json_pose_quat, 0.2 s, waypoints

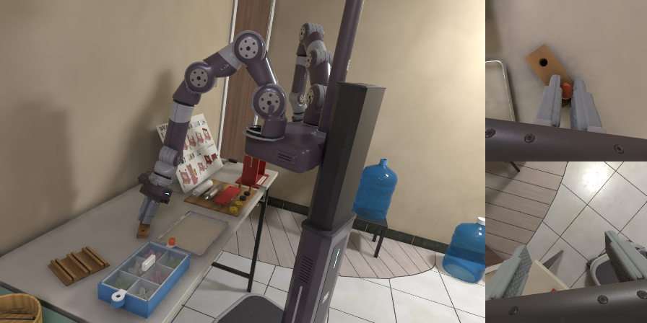R 207 -416 231, -16 -42 -89, -94 35 0, 94. L 295 448 35, 0 41 -91, 100 3 1, 16. Base. Camera -459 980 575, 56 -76 -32, -77 -63 13
{"right": {"position": [0.207, -0.416, 0.231], "rotation": [0.191, 0.557, -0.798, 0.131], "gripper": 0.094}, "left": {"position": [0.295, 0.448, 0.035], "rotation": [0.147, -0.680, -0.702, -0.152], "gripper": 0.016}, "base": [0.000, 0.000, 0.000]}

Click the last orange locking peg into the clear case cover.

{"right": {"rotation": [0.192, 0.558, -0.796, 0.135]}, "left": {"position": [0.291, 0.451, 0.073], "rotation": [0.151, -0.680, -0.702, -0.150], "gripper": 0.000}}
